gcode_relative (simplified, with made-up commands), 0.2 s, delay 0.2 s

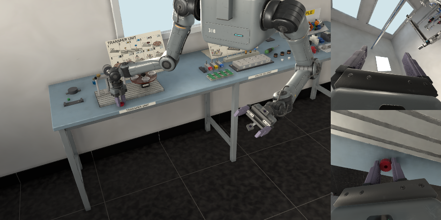R 201 -682 838, 0 1 -100, -100 9 0, 31. L 423 290 1199, 96 -6 28, 18 90 -40, 94. Base. Camera 1270 688 1871, -61 -57 -55, -64 77 -9

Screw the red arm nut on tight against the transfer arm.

T1 G91 G1 X-0.4 Y-4.4 Z18.3 A-3.1 B3.2 C0.6 S0.0
